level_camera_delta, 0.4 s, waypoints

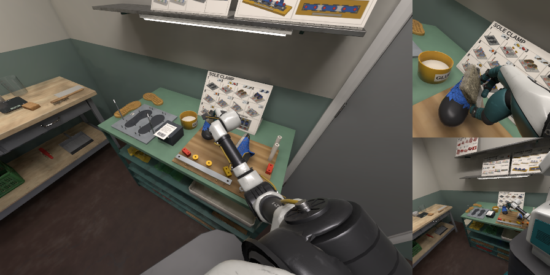R 49 535 642, -21 92 32, 6 -32 95, 34, tips 17 21 124, 26 80 126, 6 59 120, -10 43 56, -22 42 51. Base. Head -30 45. Camera 670, 0 71 70, 100 0 0

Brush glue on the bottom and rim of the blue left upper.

R469505492485566530485t503528492i496475494m500502502r500500500l501499501 B500500500 E501500
